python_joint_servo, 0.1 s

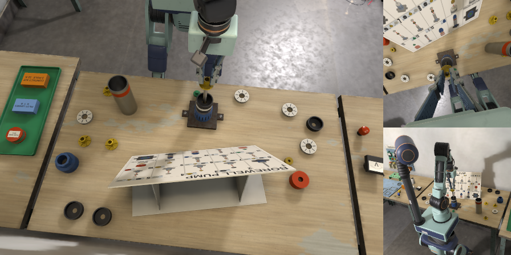R joints 13 15 32 119 -10 49 25, 411 102 235, -1 0 -100, 0 -100 0, 16. Torso joints 367. Base. Camera 799 93 784, -40 -3 -92, -10 99 1
arm.servo_j([0.232, 0.262, 0.554, 2.078, -0.180, 0.858, 0.430])
arm.gripper.move(0.016)
torso.move(0.367)
base.move(0.000, 0.000, 0.000)

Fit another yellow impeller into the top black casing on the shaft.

arm.servo_j([0.205, 0.320, 0.529, 2.109, -0.227, 0.776, 0.472])
arm.gripper.move(0.013)
